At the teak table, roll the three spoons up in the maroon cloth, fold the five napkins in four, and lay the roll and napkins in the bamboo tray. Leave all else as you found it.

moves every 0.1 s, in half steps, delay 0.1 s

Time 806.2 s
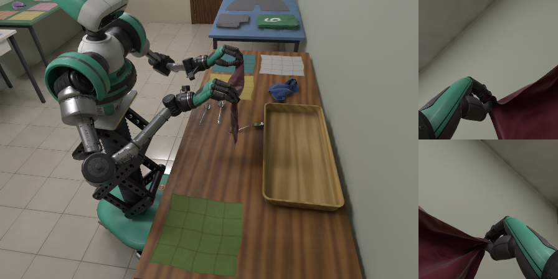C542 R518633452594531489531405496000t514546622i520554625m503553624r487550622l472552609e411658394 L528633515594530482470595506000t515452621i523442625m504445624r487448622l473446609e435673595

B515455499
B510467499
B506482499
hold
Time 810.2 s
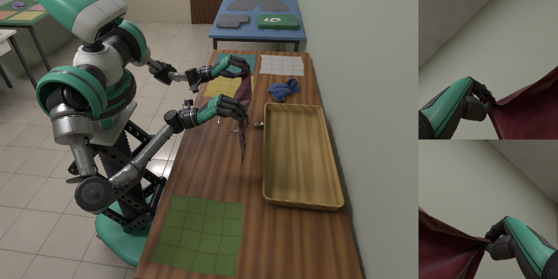C542 R521633431594531489531405496000t514546622i520554625m503553624r487550622l472552609e414658373 L531633494594530482470595506000t515452621i523442625m504445624r487448622l473446609e439673574

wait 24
R503500501 L503500501
R509500500 L509500500
R515502499 L515502499
R521504498 L521504496
R528506497 L527506495501500502500
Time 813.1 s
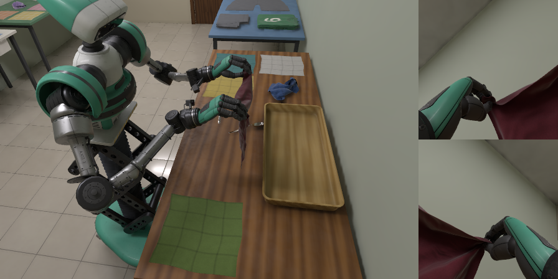C542 R523633431594531488531405496000t514546622i520554625m503553624r487550622l472552609e415659374 L533633494594530482470595506000t515452621i523442625m504445624r487448622l473446609e439673573

R531508495501500502500 L529506496
R534508496 L533508499501500502500
R537508497 L535510498
R537510497498498501500 L534510496501500502500
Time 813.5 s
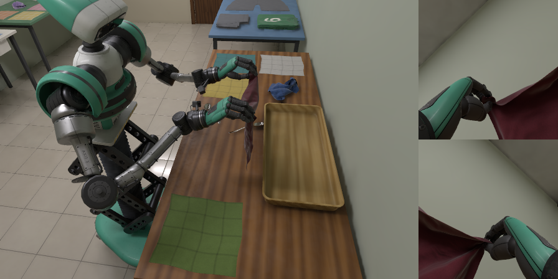C542 R529635430594532489532405495000t514546622i520554625m503553624r487550622l472552609e418659376 L539635494593531482469595506000t515452621i523442625m504445624r487448622l473446609e442672571

R534512496499498503500 L532510497
R529512494 L528510497501500502500
R523510497501500502500 L523510497501500502500
R518512500501500502500 L517512498499500503500
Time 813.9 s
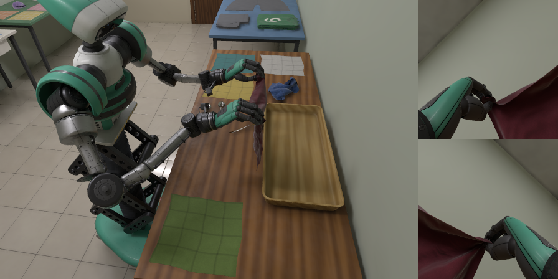C542 R536637430594533489533406496000t514546622i520554625m503553624r487550622l472552609e421660378 L545637493593532483468595506000t515452621i523442625m504445624r487448622l473446609e445672569

R511512499 L512514498499500503500
R504514500499500503500 L504514500502500504500
R500516500500500504500 L497516499502500504500
R496520500500500504500 L494520501500500504500
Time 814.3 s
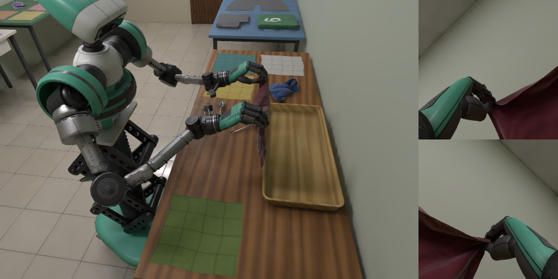C542 R538640429593534489534406496000t514546622i520554625m503553624r487550622l472552609e423660379 L548640493592534483466594507000t515452621i523442625m504445624r487448622l473446609e446672568

R491524500500498504500 L494522501500502504500
R489526501501498506500 L492524502501502506500
R489526501501498506500 L489526501501502506500
R489528501501500506500 L488528502502500508500
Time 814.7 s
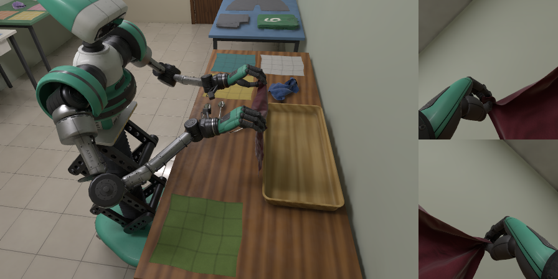C542 R537645430592538490537407496000t514546622i520554625m503553624r487550622l472552609e421661379 L547644493591538482463593507000t515452621i523442625m504445624r487448622l473446609e444673569

R488530502501500506500 L488530502502500508500
R486530503502498508500 L486530503502500508500
R486530503500498509500m501495498 L486532503501502506500
R483530502499498507500 L484530504503502505500
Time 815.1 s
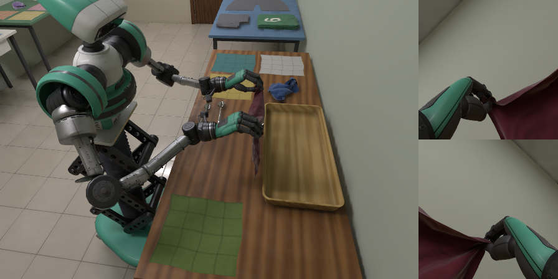C542 R535651430590542491542409495000t514546622i520554625m503553624r487550622l472552609e418662378 L544650493589543482458591508000t515452621i523442625m504445624r487448622l473446609e442673571

R481530503501500506500 L481532503503502505500
R479532502501500506500 L478532505501500506500
R475534504502498508500 L475534504502500508500
R471534504500498509500 L471534504502502508500
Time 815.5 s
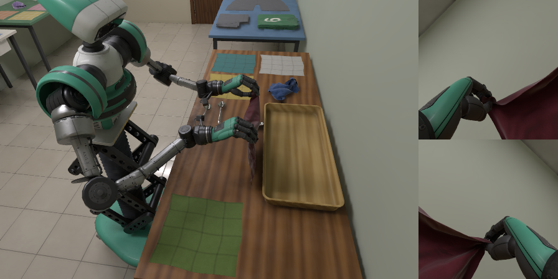C542 R531657430588546492546411495000t514546622i520554625m504553624r487550622l472552609e415662377 L541657494587546482455589510000t515452621i523442625m504445624r487448622l473446609e438674573

R469536505 L468534503502502508500
R464536505501500506500 L464536505502502508500
R463538506502498508500 L463536506501500506500e468506512
R461536507500498509500 L461538507501500506500e464506514
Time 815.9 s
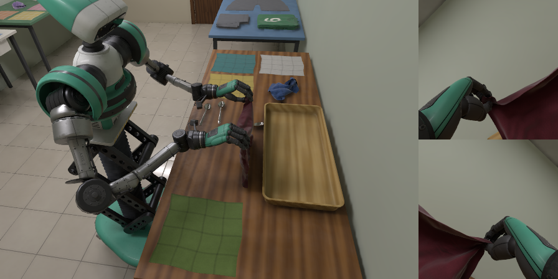C542 R525665431586551493550414495000t514546622i520554625m504553624r487550622l472552609e411663375 L534664495584551481450586512000t515452621i523442625m504445624r487448622l473446609e433674577

R460538505500500509500 L461538507502500508500e467502515
R458538506500500509500 L461538507502502508500e469498518
R460538505499498507500 L458538506502502508500
R461538507499498507500 L458538506502502508500
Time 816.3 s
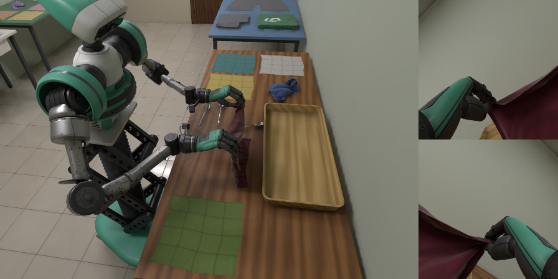C542 R516672433583556493556417495000t514546622i520554625m504553624r487550622l472552609e405663374 L526672496581555482446583513000t515452621i523442625m504445624r487448622l473446609e427674579

R461538507502498508500 L458538506502502508500
R459536508502500508500 L461538507502500508500
R460536505500500509500 L463536506503500510500
R463536506500500509500 L463534506503500510500
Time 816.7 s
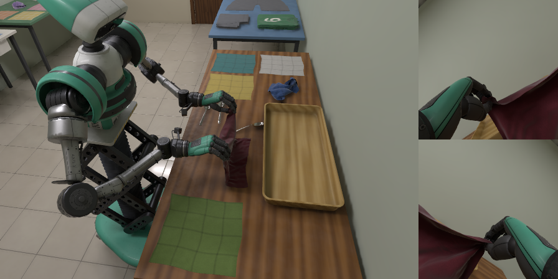C542 R508680434580560495560420495000t514546622i520554625m504553624r487550622l472552609e400663372 L518680497578560481442580514000t515452621i523442625m504445624r487448622l473446609e421673583

R464534505500498509500 L464534505502502508500
R465534507500498509500 L467534506502502508500
R467532506500500509500 L467532506502500508500
R467532506501500511500 L466532504503500510500
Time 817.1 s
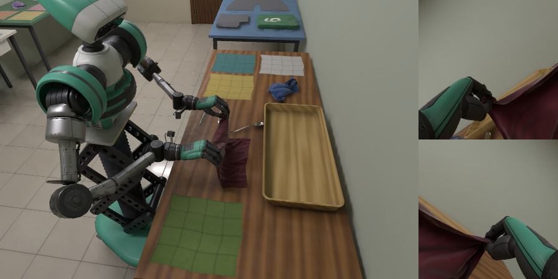C542 R501687435576565495564424496000t514546622i520554625m504553624r487550622l472552609e396662371 L510687498574565482437576516000t515452621i523442625m504445624r487448622l473446609e416672586

R466532504501500511500 L464534505503500510500
R466534504501498511500 L467532506503502510500
R464534505501498511500 L465534507503502510500
R465532507501500511500 L467532506503500510500
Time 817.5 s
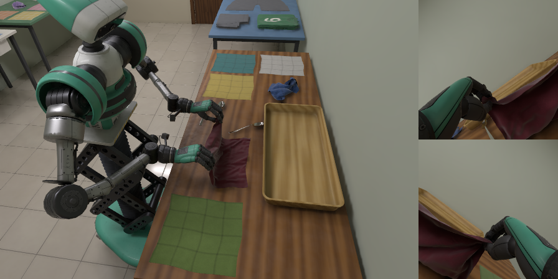C542 R494694436572570496570428496000t514546622i520555625m504553624r487550622l472552609e393662371 L503694500570570483432572517000t515452621i523442625m504445624r487448622l473446609e413671588

R467532506500500509500e492496497 L464532505503500510500
R467532506500500509500 L466530504503500510500
R468530503501500511500 L467532506503500510500
R467530506501500511500 L469530505503500510500
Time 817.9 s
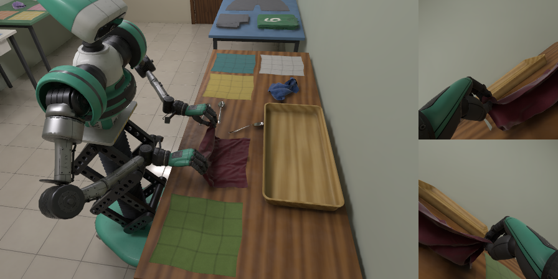C542 R487701437567574496574433496000t514546622i520554625m504553624r487550622l472552609e391661370 L496701501565575484428567519000t515452621i523442625m504445624r487448622l473446609e409669589

R469528505501498511500 L469530505503502510500
R470528507499498512500 L471528504503502510500
R471528506499500512500 L471528504503500510500
R473526505501500511500 L473524505503500510500
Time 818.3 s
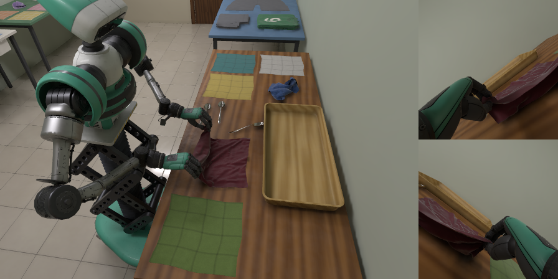C542 R480707438561579497579439496000t514546622i520554625m504553624r487550622l472552609e389661370 L490707502559579485424561520000t515452620i523442625m504445624r487448622l473446609e407668591

R475524504501500511500 L475524504504500512500
R477522503501500511500 L478522505504500512500i497515494
R479520504501500511500 L479520504503500510500
R481520503499500512500 L481520503501500511500
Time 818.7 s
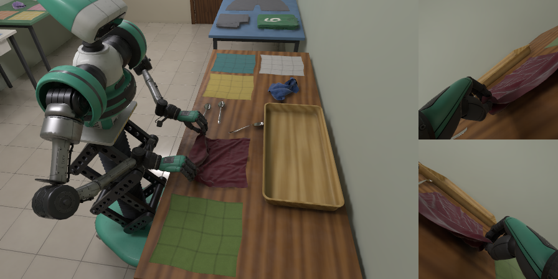C542 R475712439555583498583445495000t514546622i520554625m504554624r487550622l472552609e387661370 L484712502553583486419555522000t515452620i523442625m504445624r487448622l473446609e405667592

R481518503499500512500 L480520501502500512500
R483518502500500513500 L483518502504500512500
R483518502500500513500 L483516502504500512500
R486516503501500511500 L486516503504500512500
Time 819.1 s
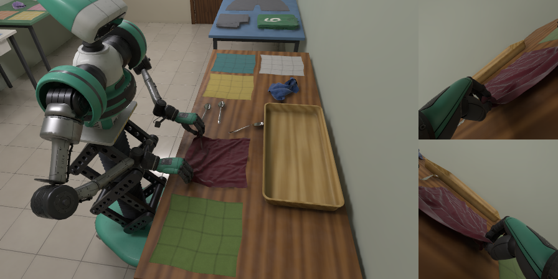C542 R471716440548588498587452495000t514546622i520554625m504554624r487550622l472552609e386661370 L480716503547587488416549522000t514452620i521442625m504445624r487448622l473446609e405667592

R488514502501500511500 L488514502504500512500
R492510502500500509500 L492510502502500508500
R496506500501500506500 L494506501501500506500
hold
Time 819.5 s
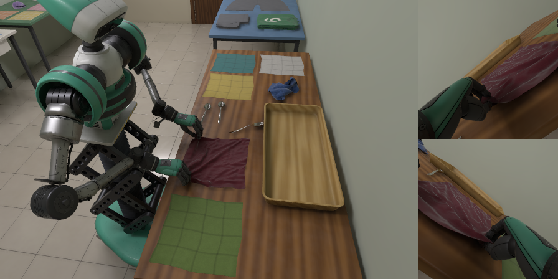C542 R468720440542591498591458495000t514546622i520554625m504554624r487550622l472552609e386661370 L478719503541591490412542523000t514452620i521442625m504445624r487448622l473446609e405666592

hold
hold
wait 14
R499500498500500504500 L500500500502500504500
R499500498500500509500 L500500500502500508500
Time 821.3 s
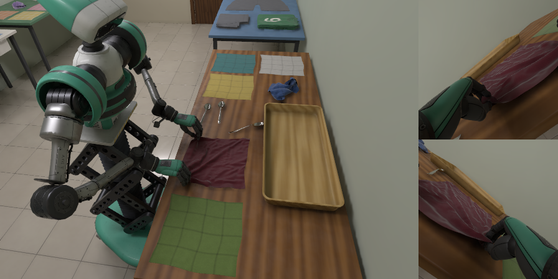C542 R468720440541591498591459495000t514546622i520554625m504554624r487550622l472552609e386661370 L477720504539591490412541524000t514451620i521442625m504445624r487448622l473446609e405666592

R500500496500500513500 L501500502503500514500
R502500495500500518500 L504500503505500518500
R502500495500498518500 L504500503505500518500
R501500497501498515500 L504498503505500513500t504484492
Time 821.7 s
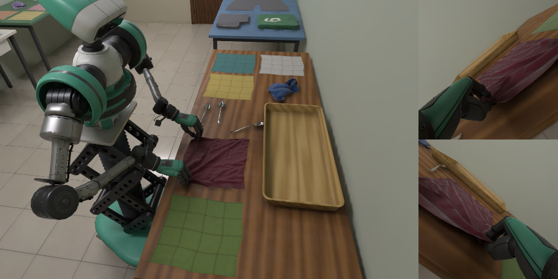C542 R467720439533594499594467495000t514546622i520554625m504554624r487550622l472552609e388660369 L477720504531595492409532524000t514451620i521442625m504445624r487448622l473446609e408666592

R499500498501500511500t503514494i500490496m500497498r500501500l500501500 L501498502503500510500t503490496i499512496m500503499r500499500l500499500
R500498500499500507500t502500500i500497499m500501500r500505500l500505500 L498498501501500506500t502504502i500504499m500498501r500495500l500495500
R500498500500500504500t501489502i500504501m500505501r500508500l500510500 L498500501501500506500t501513504i500499500m500496502r500492500l499493500
R500498500500500504500m500504501l500506500 Lt501515504m500496501r500494500l500494500
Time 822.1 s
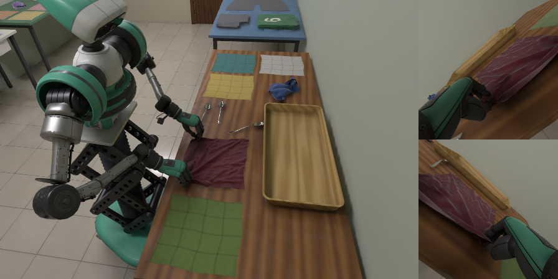C542 R467720439525597499597475495000t514546622i521555625m504554625r487552622l472554609e389659369 L477720504524597494406525525000t514452621i521442626m504445624r487447622l473444609e410666592

R500498500500500504500t501485502i500508500m500508500r500508500l501507500 L500498500502500504500t501517502i500494500m500494500r500494500l500494500
R500498500500500504500t500494501i500503500m500502500r500503500l500502500 Lt500506501i500498500m500498500r500498500l500498500
Rt500493500i500506500m500506500r500507500l500507500 L499498498502500504500t500506500i500495500m500495500r500494500l500494500
R498498501499500503500t500499500i500502500m500502500r500503500l500504500 Lt500501500i500498500m500497500r500497500l500497500
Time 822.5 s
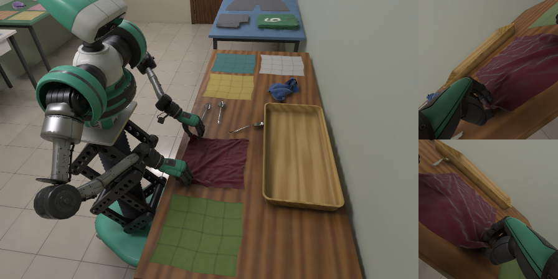C542 R467720439522598499597478495014t515532624i521561625m504561625r487561622l473562609e390659369 L477720504522597495406522525016t515469624i521439625m504439625r487439621l472437609e411666592

R498498501499500503500t500495500i500506500m500506500r500506500l500507500 L498498501499500503500t500505500i500494500m500494500r500494500l500494500
R498498501t500498500i500502500m500502500r500502500l500502500 L498498501499500503500t500501500i500498500m500498500r500498500l500498500
R498498501501500502500t500494500i500506500m500506500r500506500l500506500 L498498501t500506500i500494500m500494500r500494500l500494500
R497498499501500502500t500498500i500502500m500502500r500502500l500502500 L497498499501500502500t500502500i500498500m500498500r500498500l500498500
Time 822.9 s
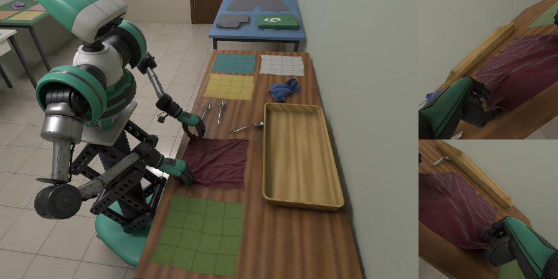C542 R467720439520598499598480495023t515528624i521566625m504566625r487566622l472569609e390659369 L477720504520598495405520525023t515472625i521434625m504434625r487434622l472432609e411666592

Rt500494500i500506500m500506500r500506500l500506500 Lt500507500i500494500m500494500r500494500l500494500
R497498499t500498500i500502500m500502500r500502500l500502500 L498498501t500502500i500498500m500498500r500498500l500498500
R496498502t500493500i500507500m500507500r500507500l500506500 L498498501t500507500i500494500m500494500r500494500l500493500
R496498502t500498500i500502500m500502500r500502500l500502500 L496496502t500502500i500498500m500498500r500498500l500498500
